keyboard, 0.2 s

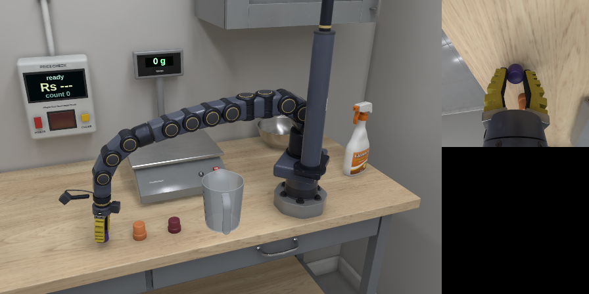R -315 679 924, -9 100 -3, 1 3 100, 26. Camera 721, 0 42 91, 100 -1 0

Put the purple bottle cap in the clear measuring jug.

> d14 r37 w4 e1 l1 x10
